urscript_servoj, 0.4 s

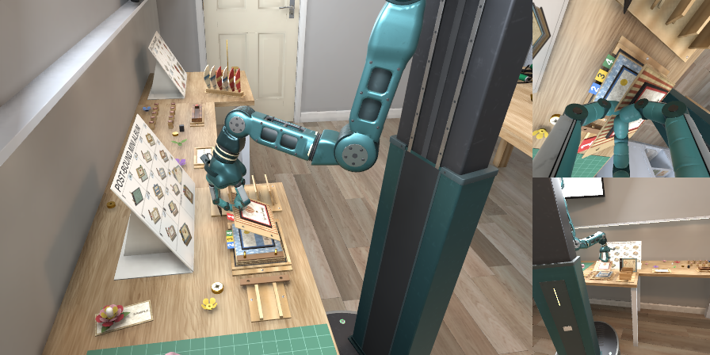R joints 41 1 102 11 -78 152, 320 -209 113, -23 3 -97, -94 24 23, 0, tips 0 -7 148, 6 4 135, -6 3 135. Torso joints 806. Base. Camera 607 582 709, -36 -78 -52, -91 42 1
servoj([0.7206, 0.0106, 1.7771, 0.1914, -1.3623, 2.6559])
rq_move(255)
set_thumb([0.000, -0.007, 0.148])
set_index([0.006, 0.004, 0.135])
set_middle([-0.006, 0.003, 0.135])
set_torso([0.806])
set_base([0.000, 0.000, 0.0000])

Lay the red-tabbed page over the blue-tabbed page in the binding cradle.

servoj([0.6223, 0.2052, 1.3583, 0.0573, -1.4017, 2.7498])
set_thumb([0.000, 0.010, 0.135])
set_index([-0.005, -0.002, 0.127])
set_middle([0.006, -0.004, 0.124])
set_base([0.000, 0.000, 0.0002])
